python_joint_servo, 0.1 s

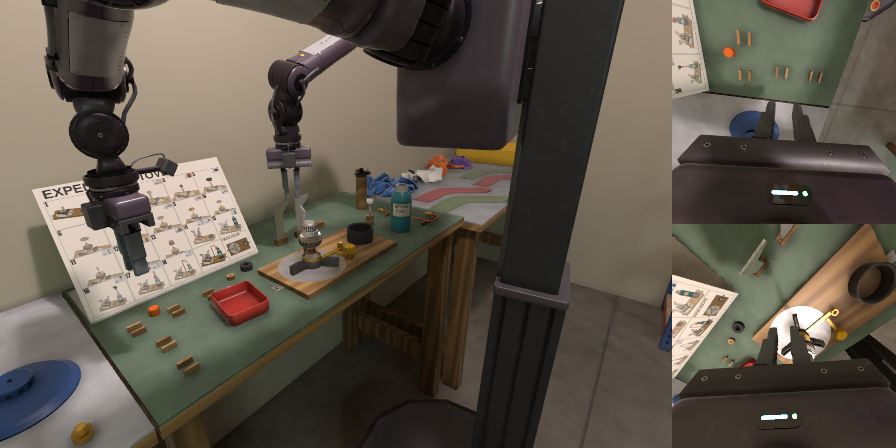R joints 106 7 -120 91 -61 15 43, 467 -2 182, 0 0 -100, -76 -65 0, 16. L joints 116 73 -132 98 -72 5 -163, 436 434 181, 0 0 -100, -99 12 0, 22. Torso joints 839. Base. Camera -113 674 434, 51 -78 -36, -84 -54 -4
right.servo_j([1.846, 0.128, -2.100, 1.596, -1.067, 0.255, 0.756])
right.gripper.move(0.016)
left.servo_j([2.019, 1.270, -2.298, 1.709, -1.257, 0.083, -2.852])
left.gripper.move(0.022)
torso.move(0.839)
base.move(0.000, 0.000, 0.000)

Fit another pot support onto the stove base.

right.servo_j([1.808, 0.118, -2.127, 1.437, -1.071, 0.295, 0.780])
right.gripper.move(0.020)
left.servo_j([2.021, 1.272, -2.298, 1.710, -1.258, 0.082, -2.853])
